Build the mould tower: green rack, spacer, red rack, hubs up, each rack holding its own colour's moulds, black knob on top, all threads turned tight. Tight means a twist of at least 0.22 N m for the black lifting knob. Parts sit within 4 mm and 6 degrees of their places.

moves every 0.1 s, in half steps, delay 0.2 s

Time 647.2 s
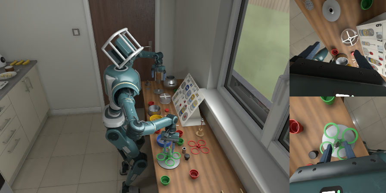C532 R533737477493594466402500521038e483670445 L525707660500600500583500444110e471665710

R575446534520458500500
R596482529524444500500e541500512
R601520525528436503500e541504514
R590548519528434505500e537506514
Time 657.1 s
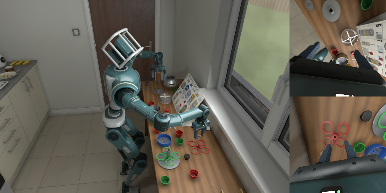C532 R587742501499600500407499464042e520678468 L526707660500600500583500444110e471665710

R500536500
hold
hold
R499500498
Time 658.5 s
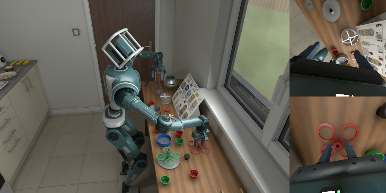C532 R588760501500600500406500467042e522685472 L525707660500600500583500444110e471665710

R500500500500500500477
hold
hold
hold
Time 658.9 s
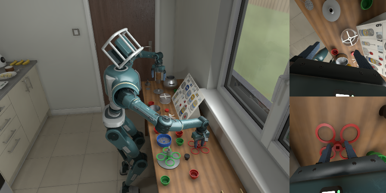C532 R588761501500600500406500467034e522685472 L525707660500600500583500444110e471665710

hold
hold
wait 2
R500480500
R500458500
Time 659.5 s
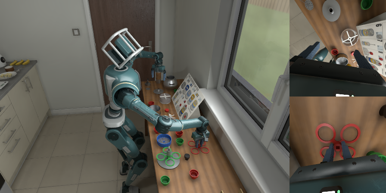C532 R588761501500600500406500467025e522685472 L525707660500600500583500444110e471665710

R500430500
R495412498
R480404489
R461410481
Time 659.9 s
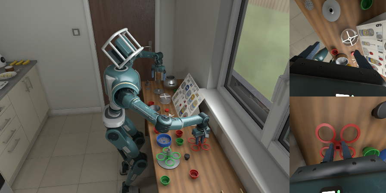C532 R587745501500600500406500467025e521680469 L526707660500600500583500444110e471665710

R442426469503502501500
R428440462
R415454457
R410464457
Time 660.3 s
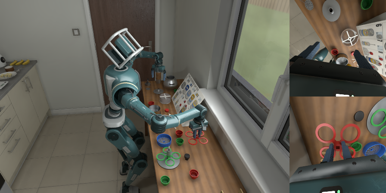C532 R577732495500600501405501468025e511674458 L526707660500600500583500444110e471665710

R410476455
R409482453
R407486454
R407490454
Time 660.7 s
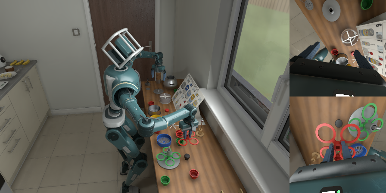C532 R555725484501600501405501468025e492670448 L525707660500600500583500444110e471665710

R410494455
R417494456
R431496463
R451498474
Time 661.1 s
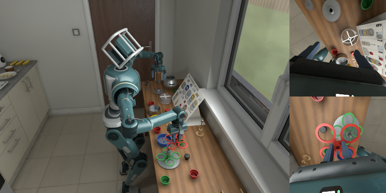C532 R537724475500600500405501468025e471665443 L525707660500600500583500444110e471665710

R474500486
hold
R500500500
hold
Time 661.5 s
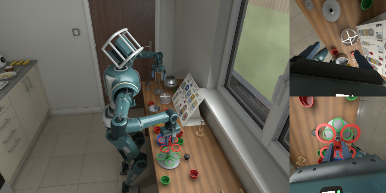C532 R532724473500600500405500468025e463663443 L525707660500600500583500444110e471665710

hold
R500514500
R499528503
R499534503
R498532501
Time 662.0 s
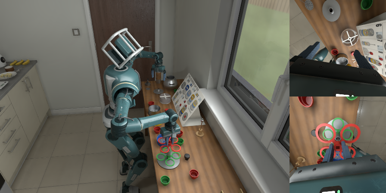C532 R532727473500600500405500468025e464663443 L525707660500600500583500444110e471665710

R499520498499502498500
R500508500
hold
hold
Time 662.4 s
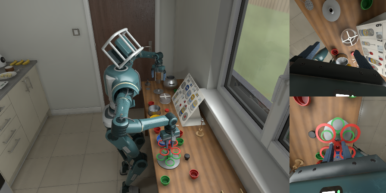C532 R532731473501600500405501468025e464663443 L525707660500600500583500444110e471665710

R500500500
R500504500
R500508500
R500512500
R500512500
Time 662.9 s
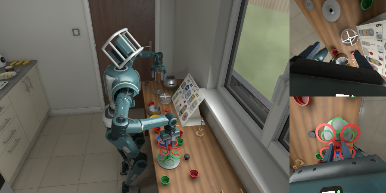C532 R532732473501600500405501468025e464663443 L525707660500600500583500444110e471665710

R500512500
R500512500
R498512501
R498512501
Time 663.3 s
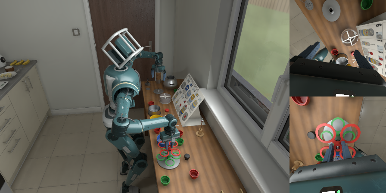C532 R532735473501600500405501468025e465663443 L525707660500600500583500444110e471665710

R498510501
hold
R500502500
hold
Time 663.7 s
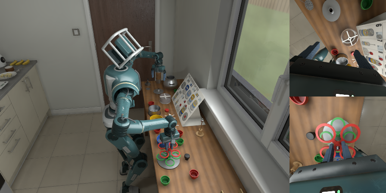C532 R532737473501600500405501468025e465663443 L525707660500600500583500444110e471665710

hold
R498500501500500500513
hold
hold
R502500499
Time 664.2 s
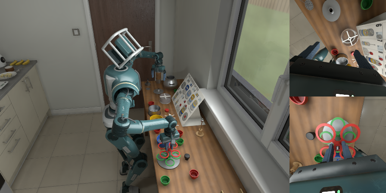C532 R532737473501600500405501468038e465663443 L525707660500600500583500444110e471665710

hold
hold
hold
R500482500e497506499
R504462500500498500500e496506500
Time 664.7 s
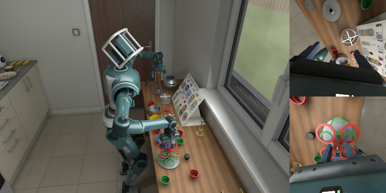C532 R532737473501600500405501468038e465663443 L525707660500600500583500444110e471665710

R522446501500488500500
R545448502498478501518
R570464506500460500500
R585488508501446502500
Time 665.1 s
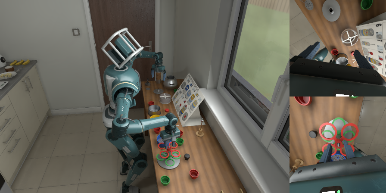C532 R537727473501600500408501461038e468665443 L525707660500600500583500444110e471664710

R590506505501436502500
R586522501500436500500
R572546500499438498500
R555568501499438498500
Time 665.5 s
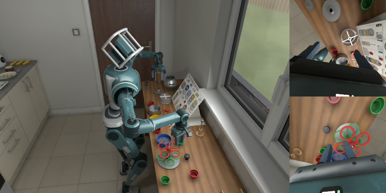C532 R552726474499600500428500431045e485668446 L526707660500600500583500444110e471664710

R533582500499440498500
R520584500499444498500
R508570499499464498500
R503552501499484498500
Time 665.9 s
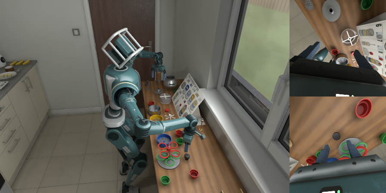C532 R563743474500600500468500405056e494673449 L526707660500600500583500444110e471664710

R500528500
R500510500500500500500
hold
hold
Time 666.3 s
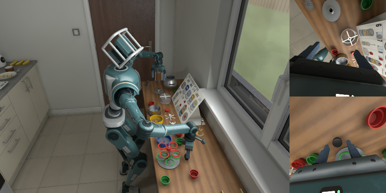C532 R563750474501600499475499403056e495675450 L525707660500600500583500444110e471664710

hold
R497516503
R497534503
R497544503e511506506
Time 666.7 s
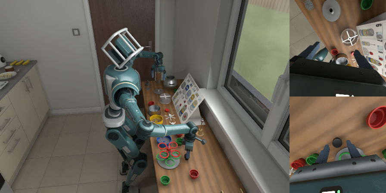C532 R563751474500600499475500403056e495675450 L525707660500600500583500444110e471664710

R501540502
R501526502
hold
hold
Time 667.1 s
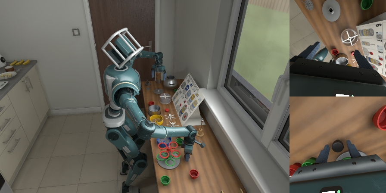C532 R563759475500600499475499403056e497676451 L526707660500600500583500444110e471664710

R500498500500500500475
hold
hold
hold
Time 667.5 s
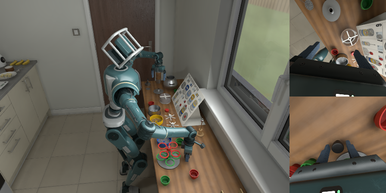C532 R563759475500600499475499403043e497676451 L525707660500600500583500444110e471664710

hold
hold
R500500500500500500495
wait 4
R500478500
R500454500
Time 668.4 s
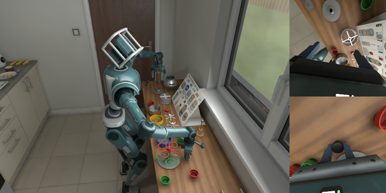C532 R563759475500600499475499403034e497676451 L525707660500600500583500444110e471664710

R498424501500494500500
R494406501500486500500
R481396497500480500500
R463400497501478502500
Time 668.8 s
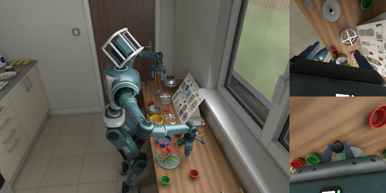C532 R562742475501600499481499402034e494673449 L525707660500600500583500444110e471664710

R439414497501476502500
R420430497501476502500
R405452494500478500500
R402470492500480500500
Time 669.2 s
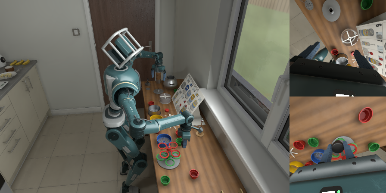C532 R548725474501600500498500400034e482667445 L525707660500600500583500444110e471664710

R415486492501488502500
R438494495e441494496
R467500500
R489502500
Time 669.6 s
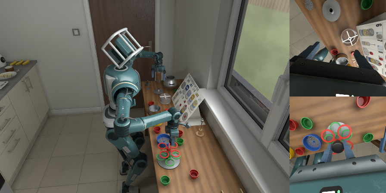C532 R534722473500600500505500400034e465664443 L525707660500600500583500444110e471664710

hold
R502500499500498500500
hold
hold
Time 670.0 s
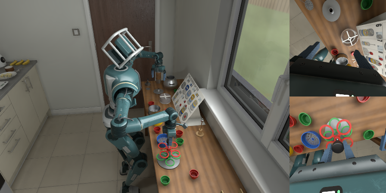C532 R532722473500600500506500400034e463664443 L525707660500600500583500444110e471664710

R500500500
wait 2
R500504500
R500510500
R501512502
R501512502
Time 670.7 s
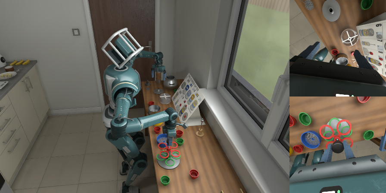C532 R532723473500600500506500400034e463664443 L525707660500600500583500444110e471664710

R499512503
R498512501
R500512500
R500512500
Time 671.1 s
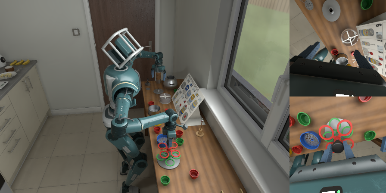C532 R532726473500600500506500400034e464664443 L525707660500600500583500444110e471664710

R500512500
R500512500
R500512500
R500510500
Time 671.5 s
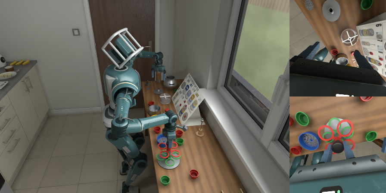C532 R532728473500600500506500400034e464664443 L525707660500600500583500444110e471664710

hold
R500500500
hold
hold
hold
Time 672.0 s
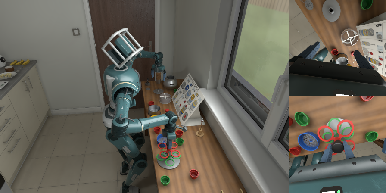C532 R532729473500600500506500400034e464664443 L525707660500600500583500444110e471665710

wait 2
R500500500500548500507
R500500500500594500500
R500500500500618500500
R500500500498616501500
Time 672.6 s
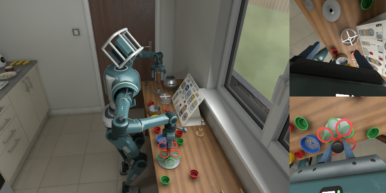C532 R532729473500600500465500406035e464664443 L525707660500600500583500444110e471664710

R500500500498618501500
R500500500498616501500
R501500502499618498500e502506499
R501500502499620498500
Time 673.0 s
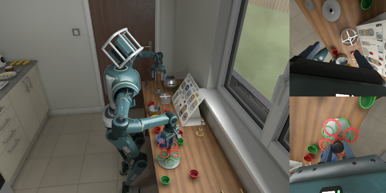C532 R532729473500600499411500453035e464663443 L525707660500600500583500444110e471664710

R501500502500616500500
R501500502500618500500
R501500502500618500500
R503500501500618500500
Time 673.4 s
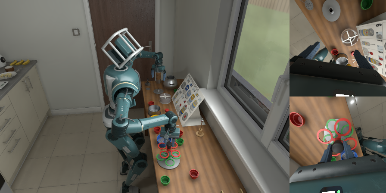C532 R532729473500600499407500535035e464664443 L525707660500600500583500444110e471665710

R503500501499618498500
R503500501497618499500e501506497
R503500501499620498500
R503500501499618498500
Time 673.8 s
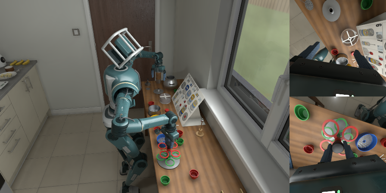C532 R532729473499600500474500597035e464663443 L525707660500600500583500444110e471664710

R504500500499616498500
R504500500498618501500
R504500498498620501500
R504500498497620499500
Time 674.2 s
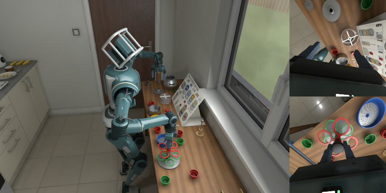C532 R532729473500600500545500589035e464663443 L525707660500600500583500444110e471664710

R504500498497618499500e499506498
R504500498497616499500
R502500499500618500500
R502500499499618498500
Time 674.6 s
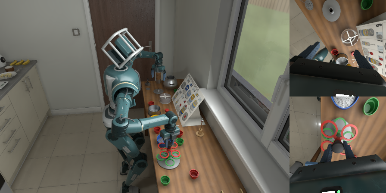C532 R532729473500600500597500526035e464664443 L525707660500600500583500444110e471665710

R502500499498618501500
R502500499498610501500
R502500499500572500500
R502500499499530498500
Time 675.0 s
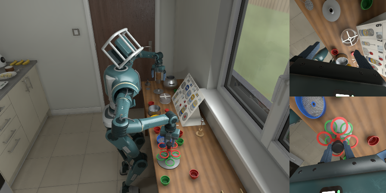C532 R532729473500600500585500447035e464664443 L525707660500600500583500444110e471665710

hold
R501500497500500500500
hold
hold
R502500499500500500510
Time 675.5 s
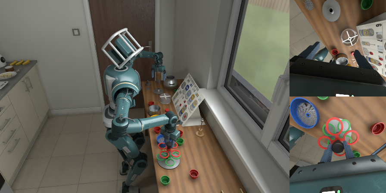C532 R532729473500600500577500436035e464663443 L525707660500600500583500444110e471665710

hold
hold
hold
R498500501500492500500
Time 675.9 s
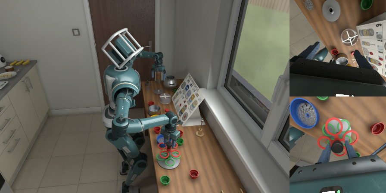C532 R532729473500600500577500436045e464663443 L526707660500600500583500444110e471665710

R498500501500452500500
R500500500500410500500e498504496
R500500500502386499500
R500500500502382499500
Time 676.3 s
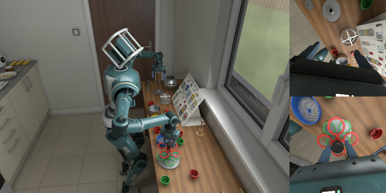C532 R532729473500600500593500463045e464664443 L525707660500600500583500444110e471665710

R497502499502384499500
R500500500501382497500
R500500500501380497500
R500500500500380500500e501506497
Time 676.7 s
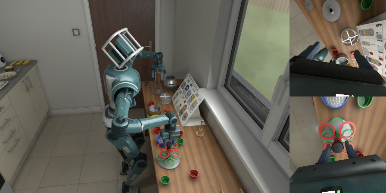C532 R532729473500600501589499545045e464663443 L525707660500600500583500444110e471664710

R501500502500380500500
R501500502502382499500
R498500501502382499500
R499500498502384499500
